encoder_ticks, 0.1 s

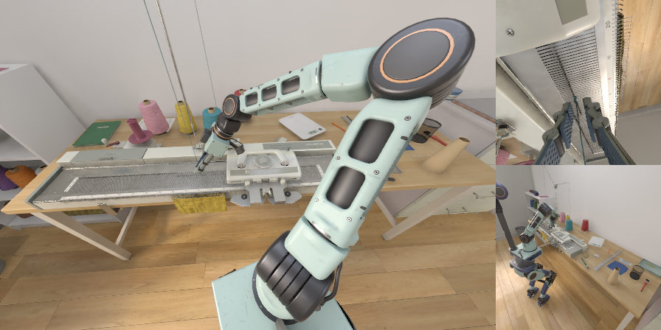R joints 69 37 81 121 -10 37 -60, 462 120 66, 17 53 -83, -96 29 -1, 20. Torso joints 249. Base. Camera -5 106 526, 64 -25 -72, -36 -93 0
2828,2470,2975,3428,1936,2470,1362,20,249,0,0,2048

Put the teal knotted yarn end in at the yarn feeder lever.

2825,2472,2972,3424,1935,2472,1361,0,249,0,0,2048
